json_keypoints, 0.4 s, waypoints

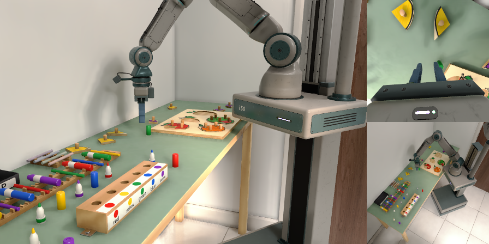R 466 -276 74, 0 0 -100, -44 -90 0, 30. Base. Camera 982 878 369, -50 -83 -24, -86 51 1
{"arm": {"points": [466.0, -276.0, 194.1, 477.0, -253.7, 74.1, 455.1, -298.7, 74.2]}, "base": [0.0, 0.0, 0.000]}

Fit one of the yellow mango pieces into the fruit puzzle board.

{"arm": {"points": [618.0, -255.8, 195.0, 634.1, -236.6, 75.0, 601.6, -274.6, 75.0]}}
